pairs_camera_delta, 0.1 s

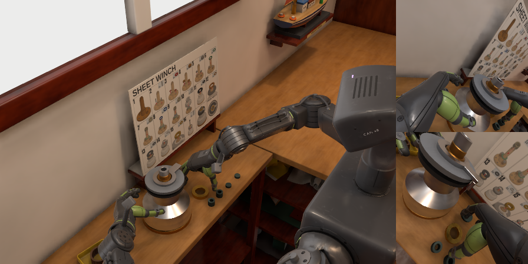R 5 162 1323, 2 78 62, -93 -22 30, 84, tips 15 -3 124, 24 96 126, 6 97 125, -10 40 66, -22 39 60. L -141 198 1180, 62 -7 78, 73 40 -55, 88, tips 15 4 124, 24 -98 125, 6 -99 125, -10 -40 66, -22 -39 59. Base. Camera 979, 0 -79 -61

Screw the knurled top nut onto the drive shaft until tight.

R: position x=+0 y=+1 z=+1 grip=-1 thumb thumb_x=+0 thumb_y=+1 thumb_z=+0 middle middle_x=+0 middle_y=-1 middle_z=+0 ring ring_x=+0 ring_y=+0 ring_z=-1 little little_x=+0 little_y=+0 little_z=+0 | L: position x=+0 y=+0 z=+0 grip=+1 thumb thumb_x=+0 thumb_y=+1 thumb_z=+0 index index_x=+0 index_y=-1 index_z=+0 middle middle_x=+0 middle_y=+0 middle_z=+0 ring ring_x=+0 ring_y=+0 ring_z=+0 little little_x=+1 little_y=+0 little_z=+0 | base forward=+0 left=+0 turn_left=+0.0
